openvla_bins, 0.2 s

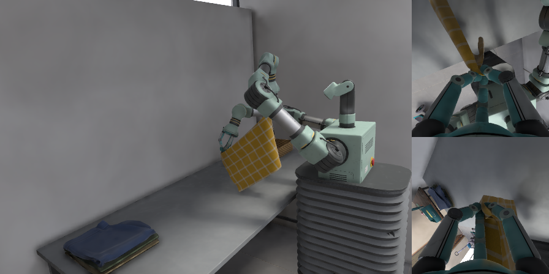R 98 68 1682, -41 91 -7, 91 40 -11, 0, tips 0 -6 148, 7 7 148, -5 1 148. L 322 -135 1487, 13 91 41, 47 -42 78, 2, tips 0 8 149, -7 -6 143, -10 3 145. Base. Camera 1492, -8 -97 -24

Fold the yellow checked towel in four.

124 116 135 142 128 135 102 128 128 128 128 128 128 128 128 128 134 137 130 128 131 127 95 128 128 128 128 128 128 128 128 128 128 128 128
